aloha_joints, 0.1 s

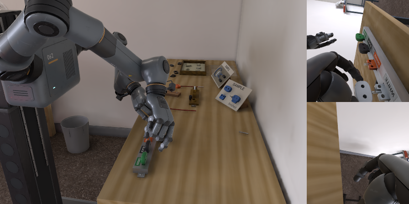R joints 120 52 -123 115 93 -85 112, 520 -199 153, -36 -23 -90, 68 -72 -9, 35, tips 17 11 124, 27 81 125, 6 44 75, -13 40 67. L joints 28 79 -71 138 -21 -29 30, 454 88 79, 72 1 -69, -15 98 -14, 26, tips 18 -17 124, 26 -73 125, 6 -45 63, -14 -43 56. Torso joints 613. Base. Camera 682 -889 592, -21 89 -40, 98 22 -2
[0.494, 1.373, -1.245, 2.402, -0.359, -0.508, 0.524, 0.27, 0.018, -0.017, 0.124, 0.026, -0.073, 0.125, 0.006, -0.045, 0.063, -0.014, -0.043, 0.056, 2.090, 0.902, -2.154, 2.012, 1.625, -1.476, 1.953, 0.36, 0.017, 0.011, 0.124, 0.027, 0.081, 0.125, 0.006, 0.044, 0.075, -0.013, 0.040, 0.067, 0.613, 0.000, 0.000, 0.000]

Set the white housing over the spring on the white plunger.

[0.489, 1.368, -1.244, 2.395, -0.366, -0.505, 0.525, 0.11, 0.019, -0.031, 0.121, 0.025, -0.060, 0.122, 0.006, -0.045, 0.063, -0.013, -0.042, 0.056, 2.090, 0.902, -2.154, 2.012, 1.625, -1.476, 1.953, 0.36, 0.017, 0.011, 0.124, 0.026, 0.081, 0.125, 0.006, 0.044, 0.074, -0.013, 0.040, 0.066, 0.613, 0.000, 0.000, 0.000]
